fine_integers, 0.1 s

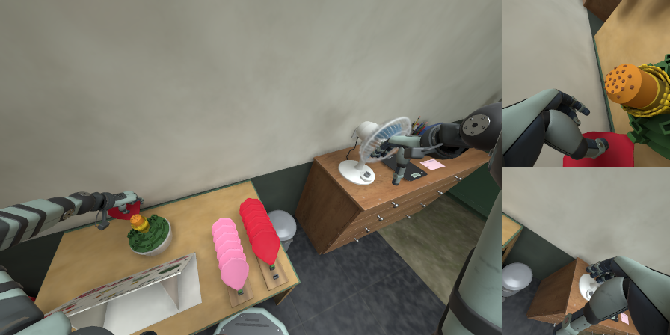R 454 -330 521, 0 0 -100, 100 0 0, 81, tips 13 -10 103, 18 89 104, 3 90 105, -11 90 102. L 504 515 200, 14 17 -97, -80 60 -1, 28, tips 12 -11 104, 13 -68 105, 5 -36 62, -8 -34 55. Base. Camera 134 6 825, 71 2 -71, 3 -100 0
45365,-33012,52102,22218,22210,-33,8060,1253,-1034,10330,1776,8897,10428,330,8962,10528,-1055,8989,10218,50425,51499,19979,-13156,26201,1355,2824,1239,-1119,10409,1254,-6761,10545,523,-3646,6193,-816,-3374,5525,0,0,0

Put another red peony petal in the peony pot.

45436,-33037,52081,22227,22222,-23,8060,1251,-1032,10330,1776,8896,10428,329,8961,10529,-1056,8987,10219,51914,46926,19943,-12558,26504,1283,2861,1247,-1112,10410,1297,-6778,10537,524,-3644,6212,-816,-3362,5451,3,5,-2
